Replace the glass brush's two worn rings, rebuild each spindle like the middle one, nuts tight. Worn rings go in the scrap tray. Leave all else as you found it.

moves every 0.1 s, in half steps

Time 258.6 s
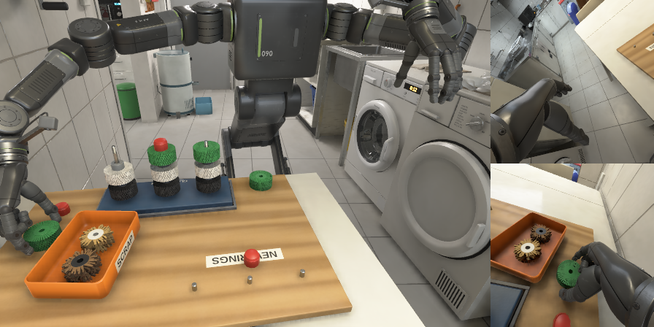C530 R406597351534594499496500400046t515505624i515588625m506544574r490540566l478539559e405524447 L595541402500600500480500598096t515512623i521394624m504394625r487393622l472396602e650525468

Rt500503500i500497500
Rt500509500i500492500
Rt500512500i500488500
Rt500501500i500497500
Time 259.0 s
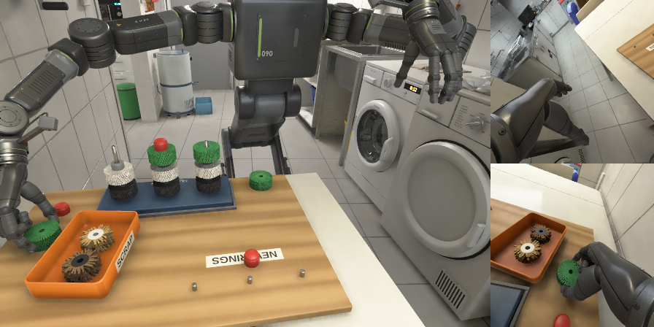C530 R406597351534594499497500400034t515513624i515580626m506544574r490540566l478539559e406524447 L595541402500600500480500598096t515512623i521394624m504394625r487393622l472396602e650525468

Rt500504500i500496500m500500499r500500499
Rt501509499i501491499m500500497r500500497l501500497
Rt501514498i501486498
Rm500500497r500500497
Rt500515498i501485498m500500497r500500497l501500498
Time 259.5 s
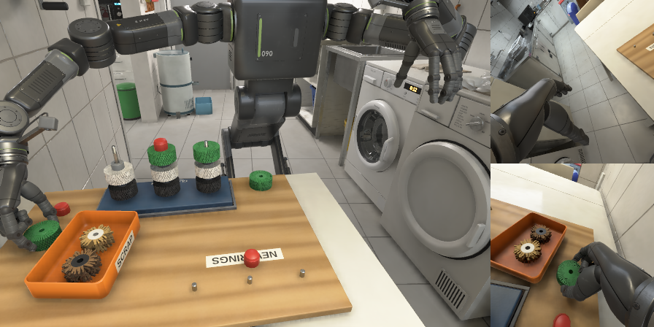C530 R406597351534594499497500400033t515514624i515579625m506544571r490540563l479539557e406524447 L595541402500600500480500598096t515512623i521394624m504394625r487393622l472396602e650525468

Rt501515498m500500497l501500498
Rm500500497r500500497l500500498
R501494502m500500497r500500497l500500498
R501474504
